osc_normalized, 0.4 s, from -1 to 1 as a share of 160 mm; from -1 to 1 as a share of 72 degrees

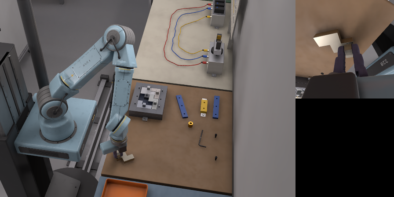R 364 -95 881, 0 0 -100, -83 -56 0, 15. Base. Camera 611 -1035 2163, -10 71 -70, 99 16 2

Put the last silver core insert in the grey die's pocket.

[0.029, 0.260, 0.197, 0.000, 0.003, -0.061, 0.99, 0.000, 0.000, 0.000]
